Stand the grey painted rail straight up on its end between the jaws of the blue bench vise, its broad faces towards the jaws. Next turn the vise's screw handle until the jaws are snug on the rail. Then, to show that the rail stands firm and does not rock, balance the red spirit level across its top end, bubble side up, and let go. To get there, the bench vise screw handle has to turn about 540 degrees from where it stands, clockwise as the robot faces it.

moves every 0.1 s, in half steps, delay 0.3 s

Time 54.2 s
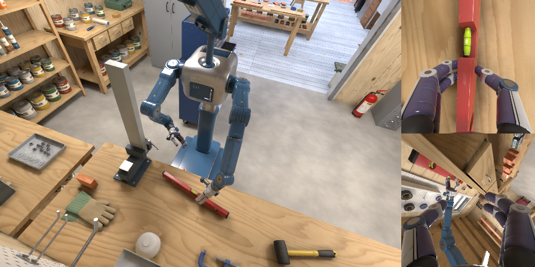C549 R486773456553510416557570543067t500453646i512538647m488537647e442698471 L520768360456590494552531580021t500521646i512482647m488484645e561659426

R575470436448482518500t500504500i500499500m500499500 Lm500491501
R571462432448482518500 L501490507i500498500
R565456429451484518500 L502484509
R558450424451486521500 L502468509t500512500i500488500m500488500
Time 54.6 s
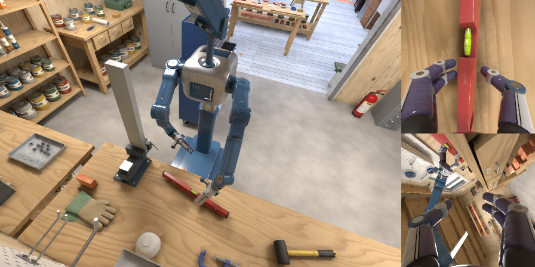C549 R502770444565490425541589523053t500464646i512533647m488533647e457700467 L520767360456590494552531580048t500534646i512468646m488469646e561658426

R548446425452486525500m500501500 L502456509t500514500i500486500m500486500
R538444424454486529500 L511442506
R524446426456488532500 L525442507
R513446425456490535500 L548442502501500504500m500497500
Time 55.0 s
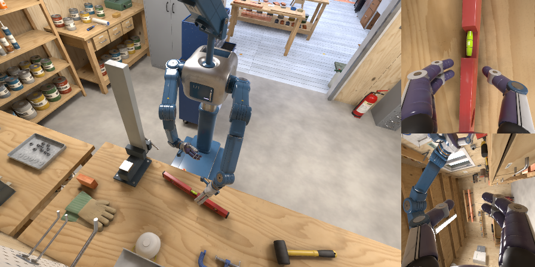C549 R515762429576474440528596493051t500465646i512533647m488533647e468696465 L520764360456590494552531580055t500537646i512464647m488464647e561656426

R503450429460492537500 L572446501503500506500
R494454429462494541500 L591446501503500506500
R484458433464496544500 L599448501501500507500
R473462435466498545500 L602448501501498507500
